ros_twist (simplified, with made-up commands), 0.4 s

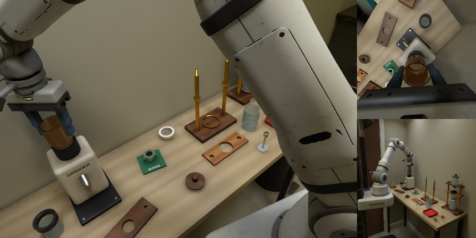R 474 416 254, 0 0 -100, 45 89 1, 57. Camera -11 274 608, 72 -24 -65, -37 -92 -7

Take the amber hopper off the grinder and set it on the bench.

twist: {linear: {x: 0.004, y: -0.076, z: 0.075}, angular: {x: 0.00, y: 0.00, z: -0.24}}
gripper: {position: 0.053}
